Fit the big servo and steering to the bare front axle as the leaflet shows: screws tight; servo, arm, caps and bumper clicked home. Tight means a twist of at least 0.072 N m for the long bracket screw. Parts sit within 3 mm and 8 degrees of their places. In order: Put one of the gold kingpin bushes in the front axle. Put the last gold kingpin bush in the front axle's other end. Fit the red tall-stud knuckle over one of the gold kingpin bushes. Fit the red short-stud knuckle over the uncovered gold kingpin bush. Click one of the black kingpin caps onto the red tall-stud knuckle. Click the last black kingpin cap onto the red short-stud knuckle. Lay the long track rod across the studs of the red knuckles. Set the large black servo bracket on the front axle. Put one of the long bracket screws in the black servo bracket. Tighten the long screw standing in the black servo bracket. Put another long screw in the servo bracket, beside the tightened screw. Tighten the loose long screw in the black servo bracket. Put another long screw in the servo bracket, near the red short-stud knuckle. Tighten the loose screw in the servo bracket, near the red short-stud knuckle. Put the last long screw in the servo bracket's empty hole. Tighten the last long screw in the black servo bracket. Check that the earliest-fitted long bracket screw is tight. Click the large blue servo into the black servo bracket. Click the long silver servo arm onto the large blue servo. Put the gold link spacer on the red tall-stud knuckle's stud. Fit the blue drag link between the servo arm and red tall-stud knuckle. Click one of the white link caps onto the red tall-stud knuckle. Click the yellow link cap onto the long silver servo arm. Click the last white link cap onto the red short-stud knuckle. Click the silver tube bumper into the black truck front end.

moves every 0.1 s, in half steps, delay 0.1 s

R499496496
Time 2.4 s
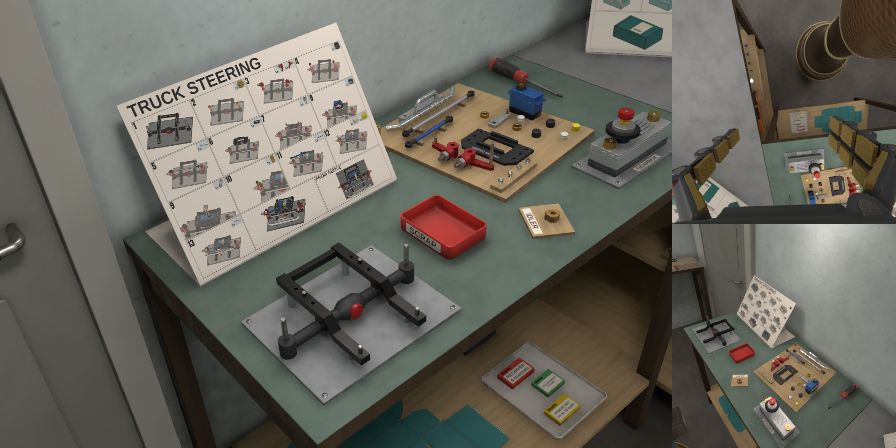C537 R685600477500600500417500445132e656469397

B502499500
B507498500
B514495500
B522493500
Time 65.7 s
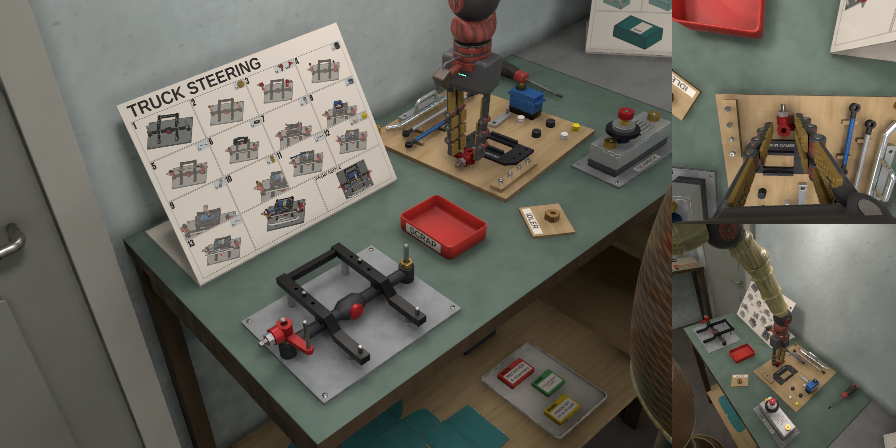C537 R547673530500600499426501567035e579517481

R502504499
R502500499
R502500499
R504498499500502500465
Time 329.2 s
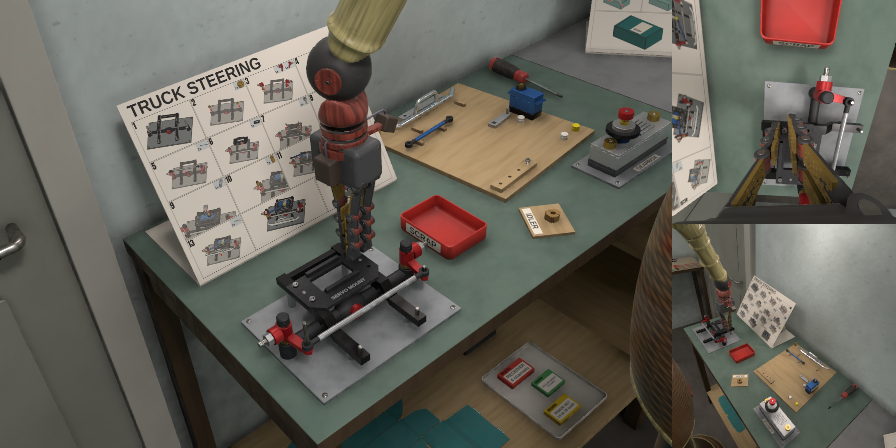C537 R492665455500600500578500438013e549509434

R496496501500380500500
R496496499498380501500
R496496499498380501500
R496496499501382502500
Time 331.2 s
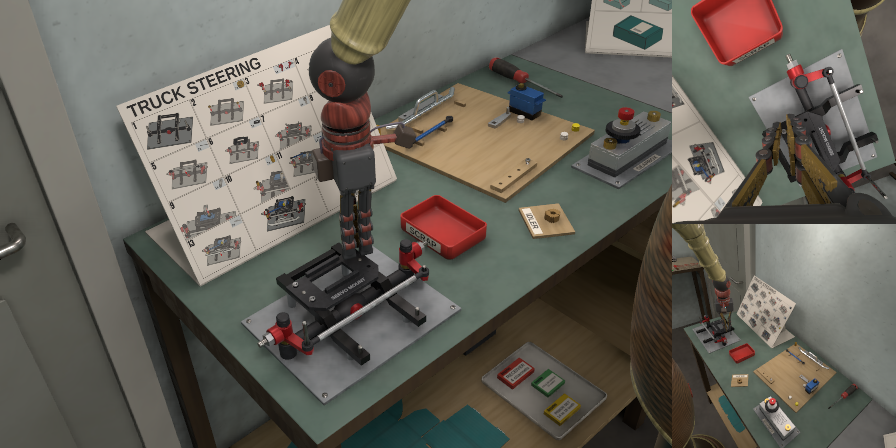C537 R493665454500600500524500403011e549509433

R502496506500406500500
R500496508500384500500
R499496504498382501500
R497496503498380501500
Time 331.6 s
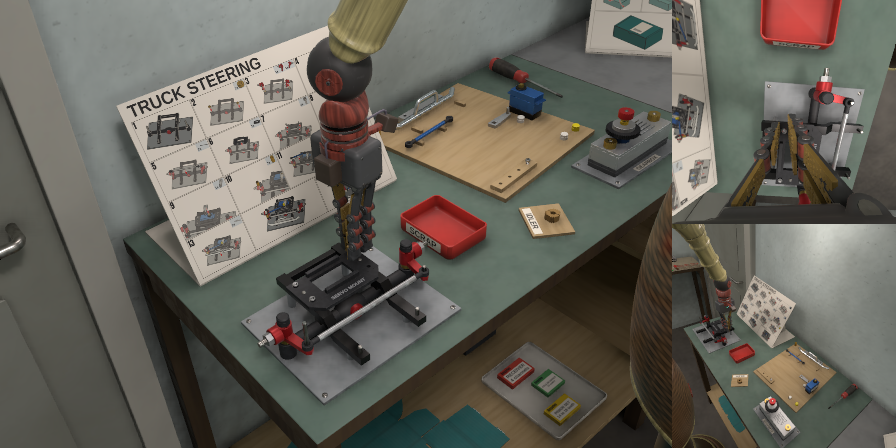C537 R493665455500600500578500438013e549509434

R496496501500380500500
R496496499500380500500
R495496497501382502500
R497496497501382502500
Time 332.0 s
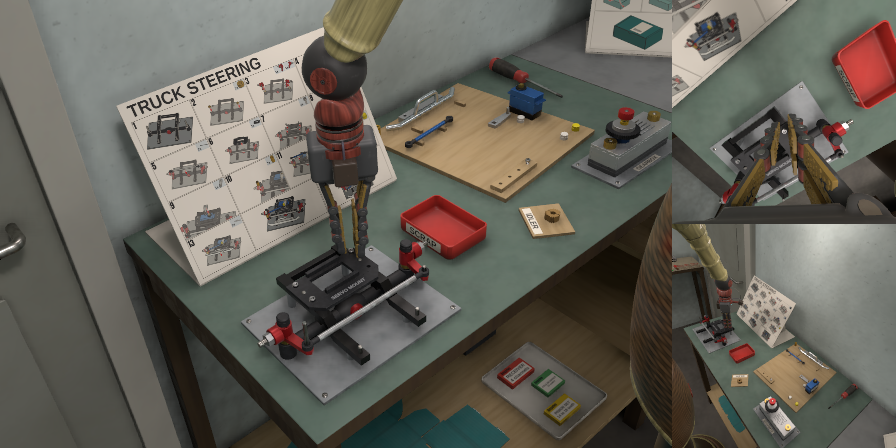C537 R491665456500600500595500530013e549510434

R499496496500388500495
R499496498500428500500
R502498499500482500500
R505498503500544500500
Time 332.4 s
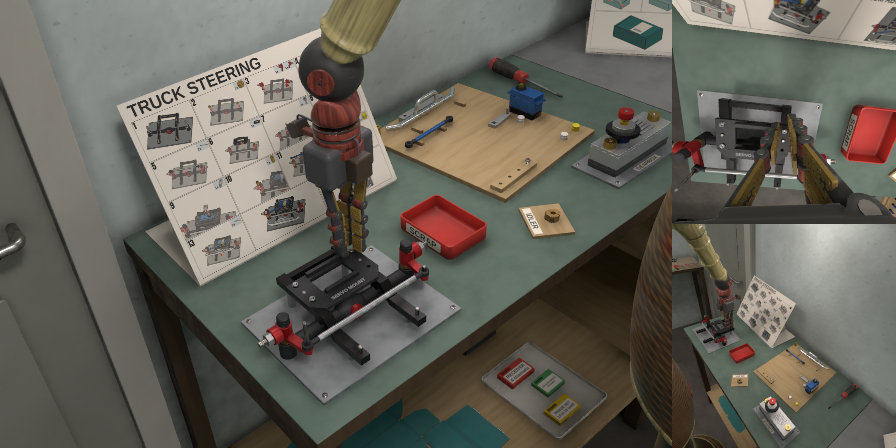C537 R490665455500600500567500574013e548510434

R508496504500592500500
R509496501501614502500
R510496499501618502500
R510496497500620500497
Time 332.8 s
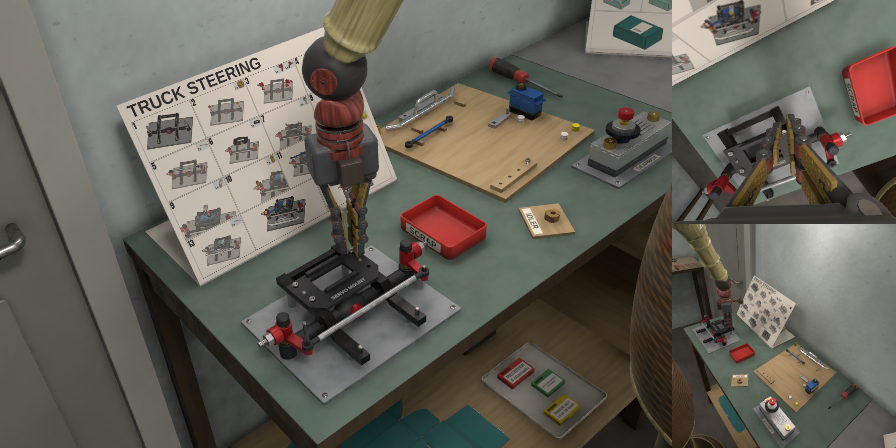C537 R491665456500600500598500518008e549510434

R509496495499620498500
R508496493500618500500
R508496493500618500500
R506496492500620500500
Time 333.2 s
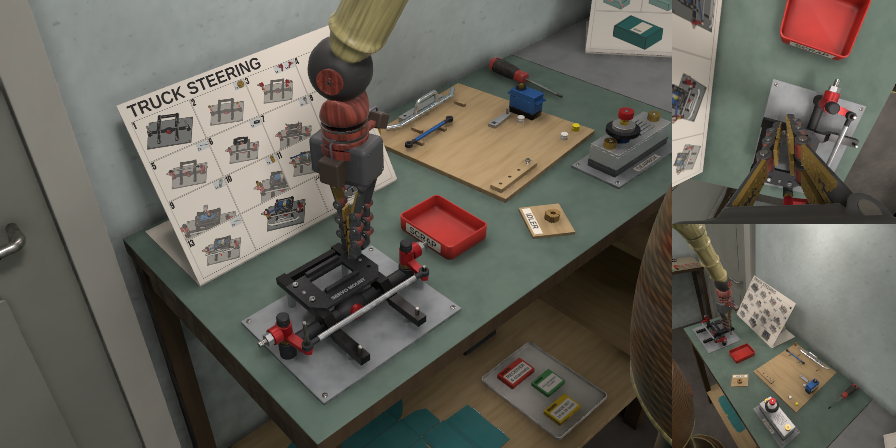C537 R493665456500600500577501437007e549509434

R504496492500612500505
R502496493500572500500
R501496496498528501500
hold
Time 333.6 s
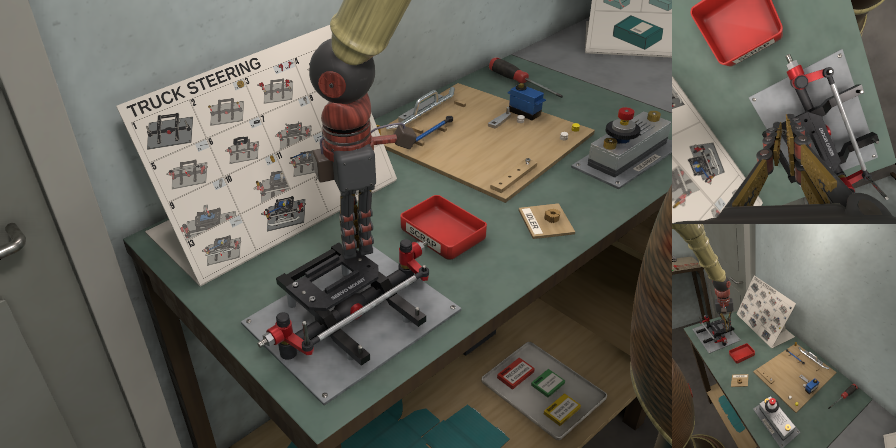C537 R493665454500600501523501403007e549509433

hold
hold
hold
hold
